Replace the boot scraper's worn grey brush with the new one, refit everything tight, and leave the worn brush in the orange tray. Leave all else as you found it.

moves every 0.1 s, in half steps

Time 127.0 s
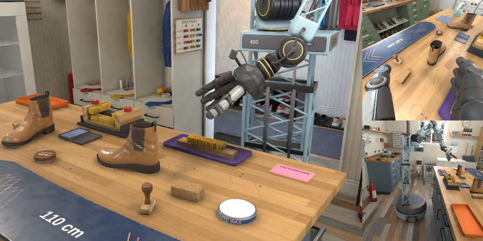C517 R521570517416555495497505600152t500408676i530590678m500590678r470590678e630435555

hold
B500500499
B500500495
B500500490
B500500484
B500500479
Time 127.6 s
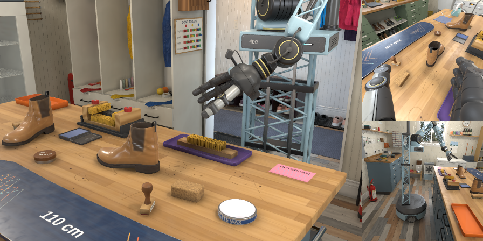C517 R517570519416555497500505600152t500408676i530590678m500590678r470590678e627435555

R498500501 B500500474
B500500470
B500500465
B500500460
B500500455
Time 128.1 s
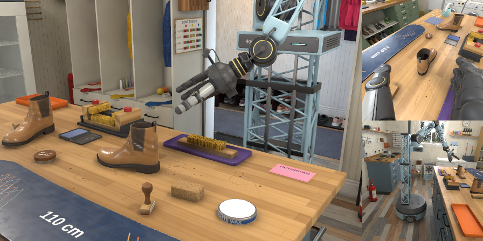C517 R500570530416555506511505599152t500408676i530590678m500590678r470590678e613435553

B500500451
R498500502 B500500447
B500500443
B500500439
B500500436
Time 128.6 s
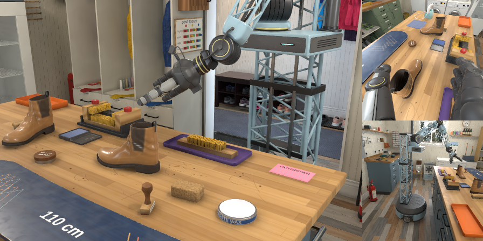C517 R477570551419555521528505596152t500408676i530590678m500590678r470590678e590435555

B500500432
B500500429
B500500426
B500500424
B500500422
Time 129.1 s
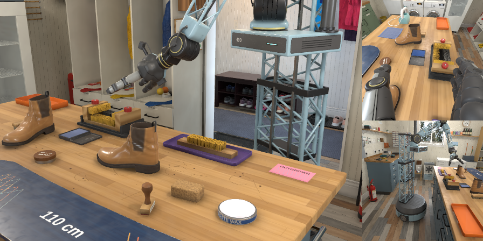C517 R449570593428555543554505584152t500408676i530590678m500590678r470590678e561435563

B500500420
R499500503 B500500418
B500500416
B500500415
B500500415
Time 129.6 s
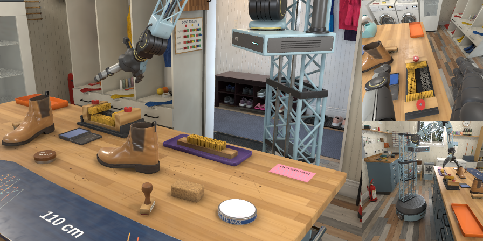C517 R433570644444555562576505565152t500408676i530590678m500590678r470590678e531435582

B500500414
B500500414
B500500414
B500500415
B500500415
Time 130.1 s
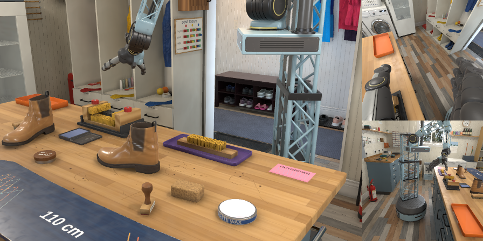C517 R433570699465555576592505538152t500408676i530590678m500590678r470590678e508435610

B500500417
B500500418
B500500420
B500500422
B500500424
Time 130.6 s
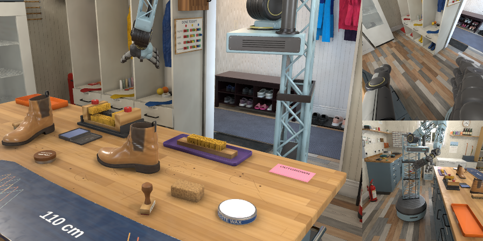C517 R448570748489555583599505510152t500408676i530590678m500590678r470590678e494435642

B500500427
R501498498 B500500430
B500500433
B500500436
B500500440
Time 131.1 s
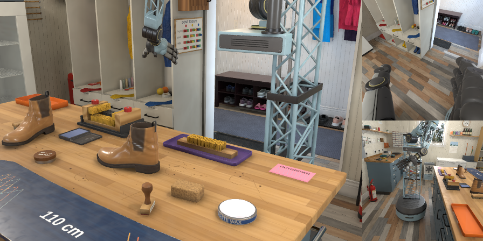C517 R473570786510555583599505485152t500408676i530590678m500590678r470590678e491435671

B500500444
B500500448
B500500452
B500500456
B500500461
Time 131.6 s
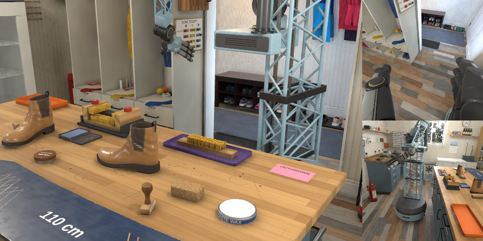C517 R496570809525555580594505467152t500408676i530590678m500590678r470590678e493435693

R498500498 B500500465
B500500470
B500500475
B500500481
B500500486
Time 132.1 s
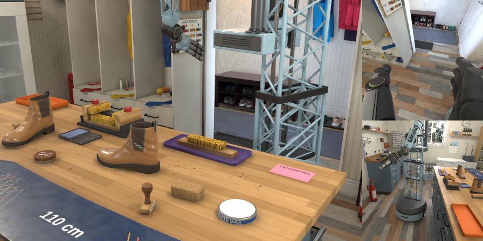C517 R511570819533555577590505457152t500408676i530590678m500590678r470590678e495435704

R500500498 B500500491
hold
hold
hold
B501500500
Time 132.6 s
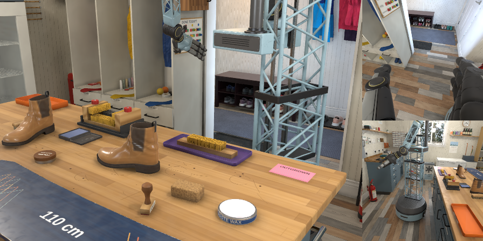C517 R513570821534555576590505456152t500408676i530590678m500590678r470590678e496435706

B506500500
B515500500
B524500500
B531500500
B538500500
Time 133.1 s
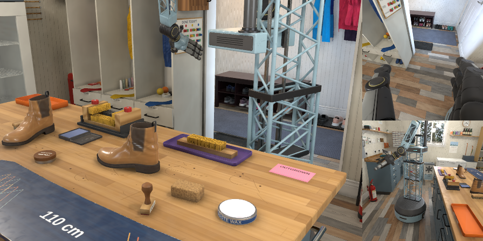C517 R507570830534555576590505456152t500408676i530590678m500590678r470590678e491435713

B546500500
B553500500
B558500500
B563500500
B567500500
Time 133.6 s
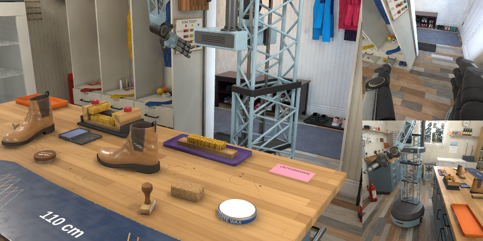C517 R491570854534555576590505456152t500408676i530590678m500590678r470590678e475435736

B571500500
B573500500
B575500500
B575500500
B574500500
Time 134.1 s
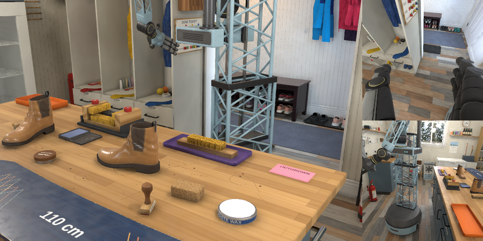C517 R469570885534555576590505456152t500408676i530590678m500590678r470590678e454435768

B573500500
B570500500
B567500500
B562500500
B557500500
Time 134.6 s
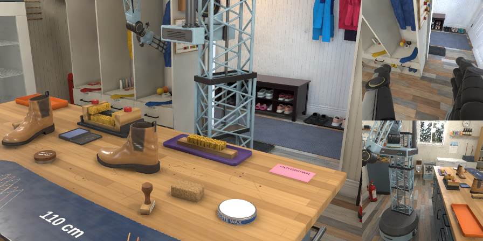C517 R449570914534555576590505456152t500408676i530590678m500590678r470590678e434435797

B551500500
B545500500
B538500500
B530500500
B522500500
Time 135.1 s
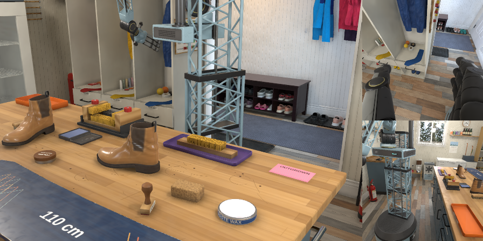C517 R438570931535555576590505456152t500408676i530590678m500590678r470590678e421435815

B513500500
hold
B501500504
B500500511
B500500520
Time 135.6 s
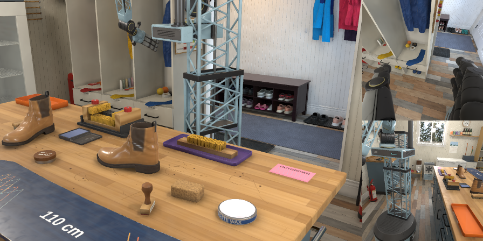C517 R434570931533555577590505458152t500408676i530590678m500590678r470590678e419435817

R498500498 B500500528
B500500536
B500500543
R498500500 B500500549
B500500555
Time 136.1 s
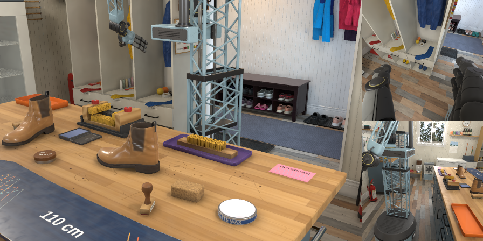C517 R415570917523555581595505469152t500408676i530590678m500590678r470590678e415435801

B500500561
R500500498 B500500566
B500500571
B500500575
B500500578
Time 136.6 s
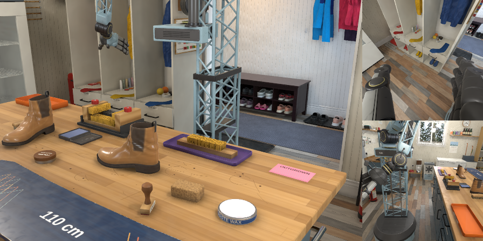C517 R383570881500555584600505496152t500408676i530590678m500590678r470590678e414435773

B500500580
B500500582
B500500582
B500500582
B500500582
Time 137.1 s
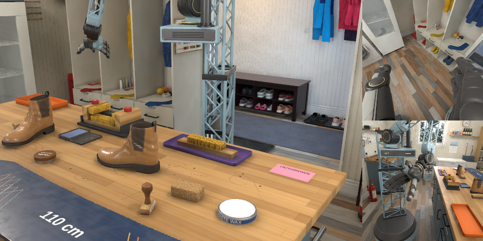C517 R361570833476555580597505525152t500408676i530590678m500590678r470590678e422435739

B500500581
B500500578
B500500574
B500500570
B500500566
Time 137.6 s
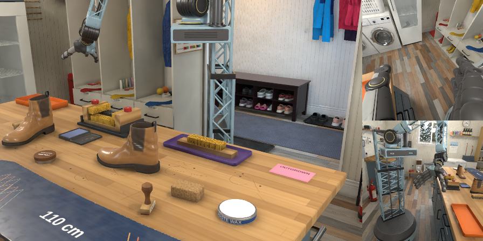C517 R354570786455555571586505550152t500408676i530590678m500590678r470590678e439435711

B500500562
B500501556
B500501549
R500500503 B500501542
B500501535
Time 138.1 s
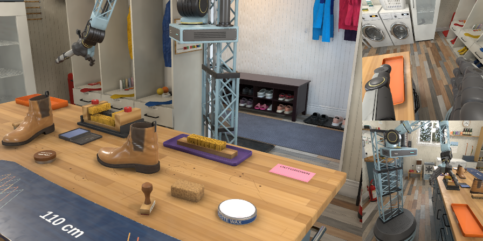C517 R357570753443555562576505565152t500408676i530590678m500590678r470590678e454435694

R500500503 B500501528
B500501520
R499500503 B500501512
R499500503
R499500503
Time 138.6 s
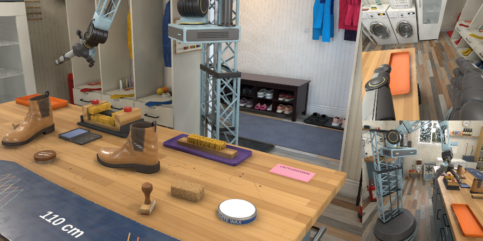C517 R358570745440555558572505569152t500408676i530590678m500590678r470590678e460435689

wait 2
B500500500
hold
Re502500503
R500498500e504500507
Re506500510
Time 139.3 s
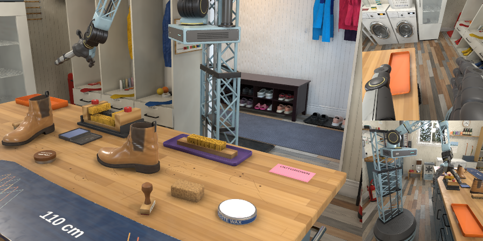C517 R358570745440555558572505569152t500408676i530590678m500590678r470590678e460435690

Re508502514
Re508504516
Re510502520
Re511504522
Re514506522
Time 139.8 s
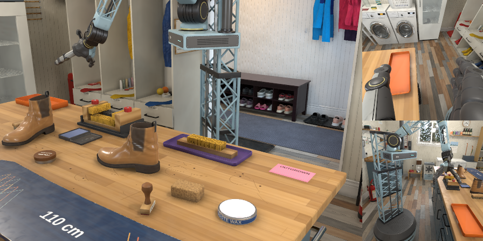C517 R358570745440555558572505569152t500408676i530590678m500590678r470590678e463436694

Re515506524
R500498500e514506527
Re514508527
Re516510526
Re516512526
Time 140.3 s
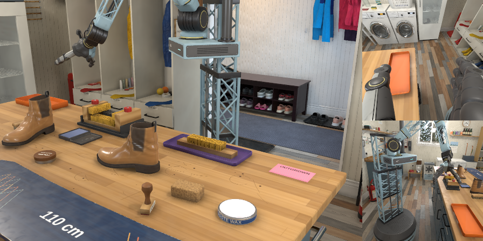C517 R358570745440555558572505569152t500408676i530590678m500590678r470590678e466438701

Re514512527
Re514512527
R498500501e512512523
Re513512520
Re510510517
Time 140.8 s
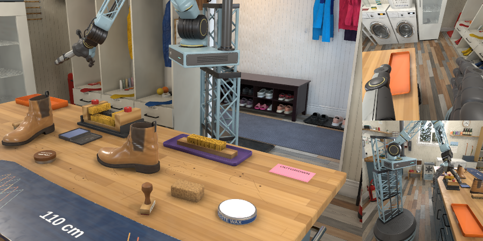C517 R358570745440555558572505569152t500408676i530590678m500590678r470590678e470441708

Re508508514
Re506508510
R500502500
hold
hold
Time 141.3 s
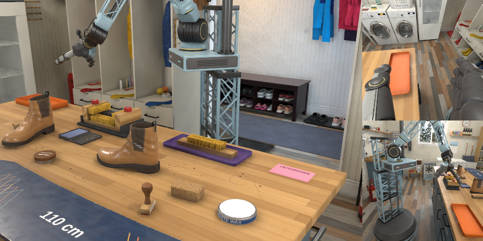C517 R358570745440555558572505569152t500408676i530590678m500590678r470590678e472442710

hold
hold
hold
E510500
E532501
E563501
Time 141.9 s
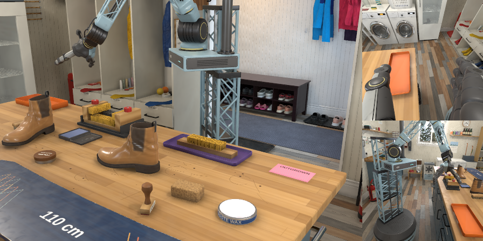C517 R358570745440555558572505569152t500408676i530590678m500590678r470590678e471442710

E596502
E625502
E646502
E656502
E654502
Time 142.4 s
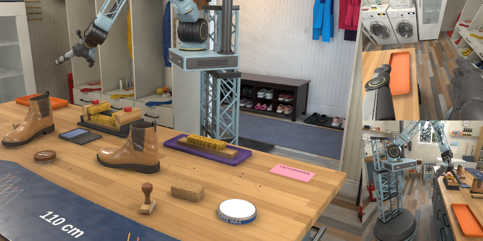C517 R358570745440555558572505569152t500408676i530590678m500590678r470590678e471442710

E641502
E618502
E587502
E552501
hold
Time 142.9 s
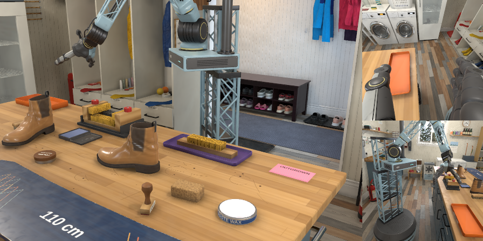C517 R358570745440555558572505569152t500408676i530590678m500590678r470590678e471442710

hold
hold
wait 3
Ri500501500r500501500
Ri500507497r500507497
Ri500517491r500517491
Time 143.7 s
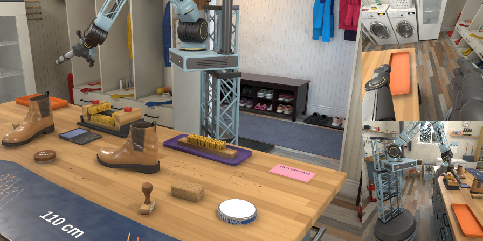C517 R358570745440555558572505569152t500408676i530594677m500590678r470594677e471442710

Ri500522487r500522487
Ri500517490r500517490
Ri500516489r500516489
Ri500511492r500511492
Ri500510492r500510492
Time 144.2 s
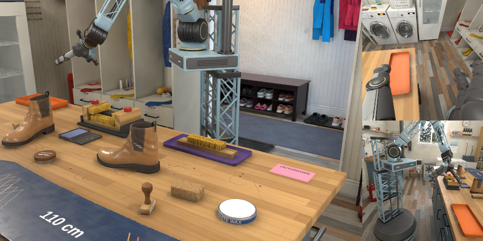C517 R358570745440555558572505569152t500407676i530621660m500590678r470621660e471442710

hold
R501500499497502503500t500502500m500498500
R505502488484514512500t500506500m500495500
R512504478466528523500t500508500m500492500
R518504465447544535500t500510500m500490500
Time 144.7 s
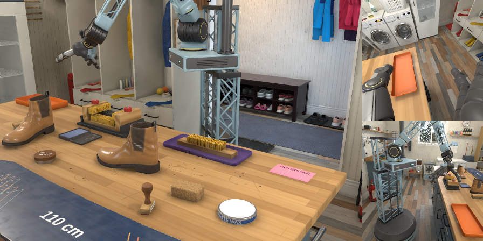C517 R360571741441558557579525556145t500414676i530625657m500583679r470625657e473442709

R523506456434558543500t500510499m500490499
R526508451429568546500t500509499m500490499
R527510449427572547500t500507500m500490500
R527508449429574546500t500506500m500490500
R529508448430576544500t500507500m500489500e526498492
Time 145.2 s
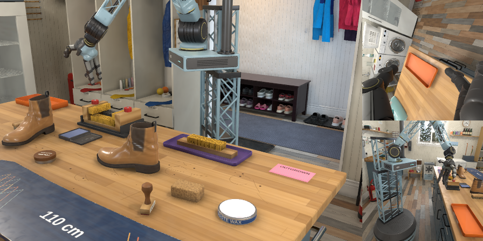C517 R366573730448568551571568482119t500426676i530625657m500568678r470625657e478440708

R526508448433580542500t500507500m500489500e526502489
R527510449434582540500t500508500m500489500e525504487
R527508449435584539500t500508499m500489500e523502486
R526508451437586537500t500509500m500489500e522502485
R526508451439588534500t500509500m500488500e520506483
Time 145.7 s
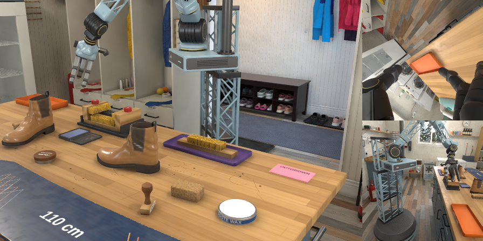C517 R374576714457580542495544410089t500438676i530625657m500549678r470625657e485441704

R526510448442590531500t500509500m500488500
R526510448445594531500t500509500m500488500
R527510449446596530500t500509500m500489500
R527510449449596527500t500509500m500495500
R526508451450598525500t500510500m500496500
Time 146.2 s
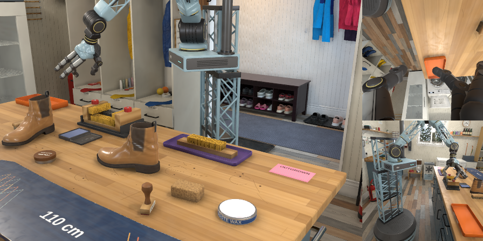C517 R380578702465587534425496434063t500449676i530625657m500535678r470625657e491445698

R526510451453600522500t500511500
R527510449454600521500t500512500e525522469
R527510449457602518500t500503499i500499501m500494499r500499501
R526508448458604516500t500512497i500495505m500480494r500495505
R524510449462606515500t500502500i500499500m500501500r500499500
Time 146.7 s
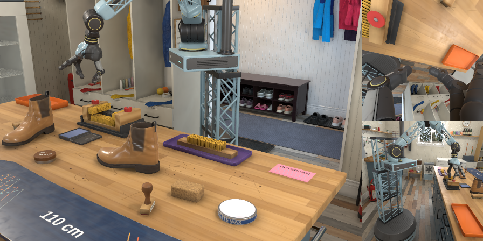C517 R388581687477595522412470537036t500463675i530622659m500522675r470622659e498451690

R524510449465606512500t500501500i500501499m500503501r500501499
R526510451468606509500t500500501m500511503e522538464
R525508452471604506500e522540464
R523508454475602504500
R523510454476600503500
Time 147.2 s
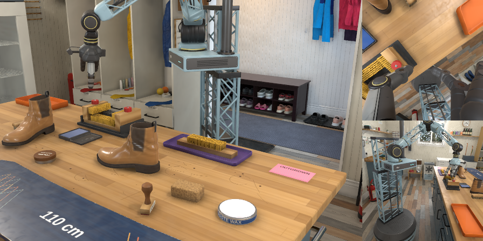C517 R395583674487598513484485597045t500464676i530625657m500533678r470625657e504461680

R522510455479598500500t500501500
R522508458480598498500e511538473
R522508458484596497500e514540472
R522510458486592495500e512536475
R518508462488582495500e506530481
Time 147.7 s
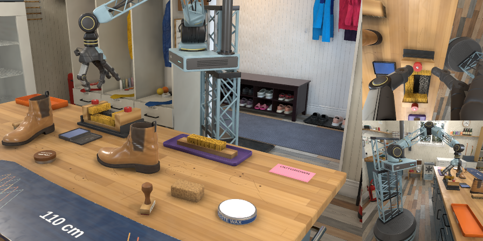C517 R401586661497600503564500577045t500465676i530625657m500533678r470625657e508471673

R513506474491564495500e501522487
R509504484494542495500e500514492
R504500493497520497500e497504497
hold
hold
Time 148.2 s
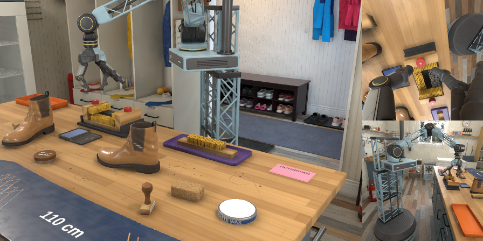C517 R402586658500600500582500557045t500465676i530625657m500533678r470625657e509474671

hold
hold
R500514497
R500530494
R500542494
R498544496
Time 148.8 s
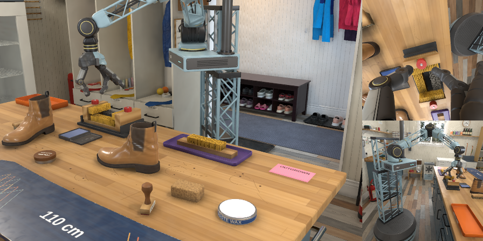C517 R402591657500600501582500558045t500465676i530625657m500533678r470625657e508477670

R499538499
R499528499e495518490
R500514500e500512494
hold
hold
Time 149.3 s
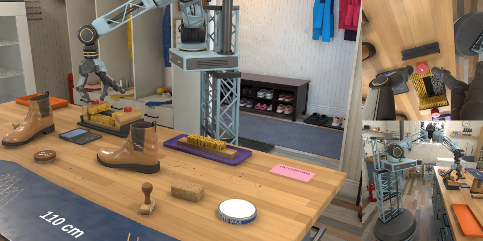C517 R402598657500600500582500558045t500465676i530625657m500533678r470625657e506480668

hold
hold
R500502500
R500504500
R500506500
R500506500
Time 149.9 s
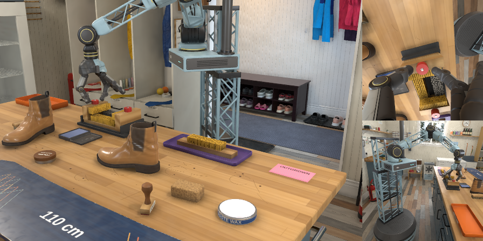C517 R402598657500600500582500558045t500465676i530625657m500533678r470625657e506480668

R501506501
R500506503
hold
R500504500
R500506500
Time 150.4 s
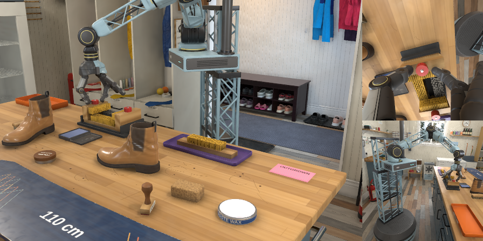C517 R402600657500600500582500558045t500465676i530625657m500533678r470625657e506481667

R500500500
hold
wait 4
R500498500m500499500
Rt500504500m500495500
hold
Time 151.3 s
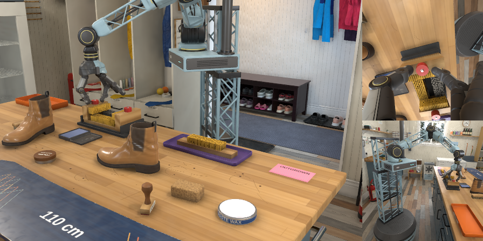C517 R402599657500600500582500558044t500465675i530625657m500532678r470625657e506481668

R501498501500496500500t500504500m500495500
R500498503500472500500t500504500m500495500
R499498501499446499500t500504500m500495500
R499498501499424499500t500504500m500495500e482472516
R500500500499412499500t500504500m500495500
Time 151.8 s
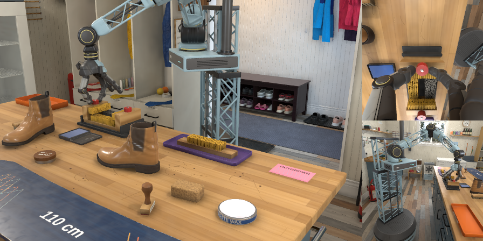C517 R402599657500600500564500577031t500471675i530625657m500525678r470625657e503477670

R503500500500408500500t500503499i500499501m500494498r500499501
R501498501500408500500t500510497i500494505m500482493r500494505e479466524
R499498501499408499500t500517493i500493506m500471487r500493506
R500498500499408499500t500519493i500492506m500470487r500492506e474468525
R500498500497408500500t500520493i500492506m500469486r500492506
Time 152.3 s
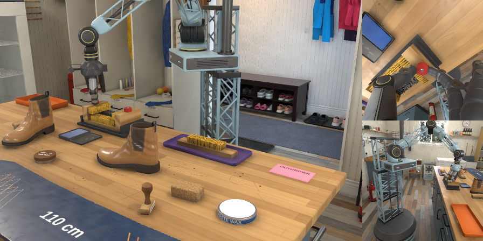C517 R402600657500600501478499598025t500474675i530618662m500522677r470618663e497468676

R500496500497406500500i500492506r500492506e476468527
R499496499499404499500t500519493i500492505r500492505
R499498499499404499500i500492505r500492505
R501496499499404499500i500492505r500492505
R501496499499402499500i500492505r500492505e470472533
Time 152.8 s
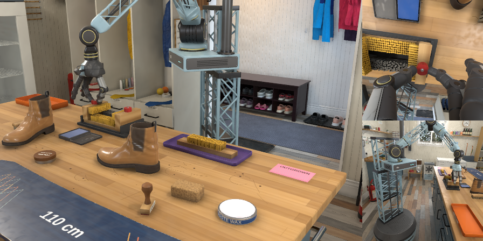C517 R401599657500600500412500547025t500474675i530606671m500522677r470606671e489460684

R501496499499400499500i500492505r500492505
R503496497499400499500
R503496497497400497500e465474536
R503496497497400497500
R503496497499398499500
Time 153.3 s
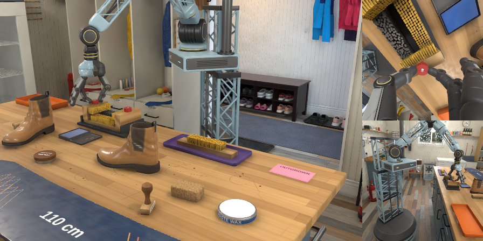C517 R401599657500600500409500459025t500474675i530598676m500522678r470598676e480454693

R504496498499398499500
R504496498499398499500e466482534
R504496498499396499500
R504496498500394497500
R506496500500394497500e463488534
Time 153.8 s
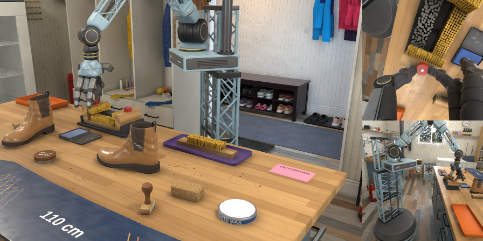C517 R401600657499600500479500402025t500474675i530598676m500522677r470598676e471450702

R506496500499394499500
R506496500499394499500
R504496501499394499500
R504496501500394497500e468494533
R504496501499394499500
